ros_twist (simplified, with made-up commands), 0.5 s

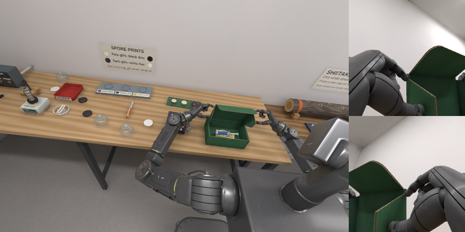R 543 -121 189, 21 94 -25, 42 15 90, 30, tips 13 11 104, 13 69 105, 5 37 63, -8 34 55, -17 32 50. L 542 129 189, 22 -94 -25, -42 14 -90, 28, tips 13 -12 104, 12 -68 105, 5 -36 63, -8 -34 55, -17 -33 50. Base. Camera -116 341 784, 71 -2 -71, 6 -99 9

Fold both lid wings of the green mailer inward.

right_twist: {linear: {x: 0.025, y: 0.003, z: -0.006}, angular: {x: -0.04, y: 0.59, z: -0.15}}
right_gripper: {position: 0.051}
right_thumb: {thumb_x: 0.001, thumb_y: -0.017, thumb_z: -0.002}
right_index: {index_x: 0.000, index_y: 0.006, index_z: 0.000}
right_middle: {middle_x: 0.000, middle_y: 0.000, middle_z: 0.000}
right_ring: {ring_x: 0.000, ring_y: 0.000, ring_z: 0.000}
right_little: {little_x: 0.000, little_y: 0.000, little_z: 0.000}
left_twist: {linear: {x: 0.026, y: -0.001, z: -0.005}, angular: {x: 0.04, y: 0.58, z: 0.14}}
left_gripper: {position: 0.051}
left_thumb: {thumb_x: 0.001, thumb_y: 0.020, thumb_z: -0.001}
left_index: {index_x: 0.000, index_y: -0.007, index_z: 0.000}
left_middle: {middle_x: 0.000, middle_y: 0.000, middle_z: 0.000}
left_ring: {ring_x: 0.000, ring_y: 0.000, ring_z: 0.000}
left_little: {little_x: 0.000, little_y: 0.000, little_z: 0.000}
cmd_vel: {linear: {x: 0.000, y: 0.000}, angular: {z: 0.000}}
